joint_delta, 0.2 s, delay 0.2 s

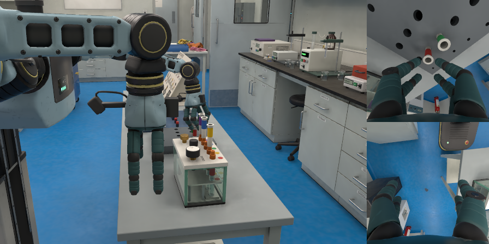R joints 22 109 -15 124 -71 87 117, 349 -383 279, 0 0 -100, 0 100 0, 112, tips 19 -66 131, 19 66 131, -19 66 131, -19 -66 131. L joints 79 66 -95 88 91 -64 -115, 520 359 95, 15 -15 -98, 71 71 0, 26, tips 19 21 131, 19 -21 131, -19 -21 131, -19 21 131. Torso joints 730. Base. Camera 375 -918 540, 6 95 -32, 100 -7 0

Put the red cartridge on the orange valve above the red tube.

R500500501500501501500500 L512492461490509528496501t500501500i500499500m500500500r500499500 T499
